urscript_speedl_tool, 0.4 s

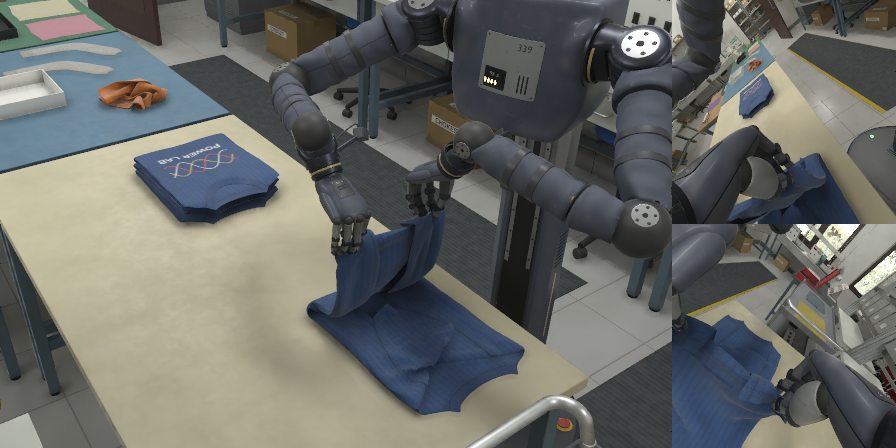R 31 769 1138, 0 100 0, 60 0 -80, 2, tips 15 34 125, 22 52 126, 2 50 127, -13 47 122, -28 49 109. L 194 768 1262, 1 100 0, 60 -1 -80, 0, tips 14 -37 125, 22 -53 126, 1 -51 125, -13 -47 122, -27 -49 109. Base. Camera 1783, 0 54 84, 100 0 0

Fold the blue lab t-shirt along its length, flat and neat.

speedl(in_tool([0.001, 0.083, 0.082, 0.01, 0.01, 0.00]), a=5) # right
rq_move(255) # right
set_thumb([0.000, 0.000, 0.000]) # right
set_index([0.000, 0.000, 0.000]) # right
set_middle([0.000, 0.000, 0.000]) # right
set_ring([0.000, 0.000, 0.000]) # right
set_little([0.000, 0.000, 0.000]) # right
speedl(in_tool([-0.002, 0.083, 0.083, 0.01, -0.01, 0.00]), a=5) # left
rq_move(255) # left
set_thumb([0.000, 0.000, 0.000]) # left
set_index([0.000, 0.000, 0.000]) # left
set_middle([0.000, 0.000, 0.000]) # left
set_ring([0.000, 0.000, 0.000]) # left
set_little([0.000, 0.000, 0.000]) # left
set_base([0.000, 0.000, 0.000])
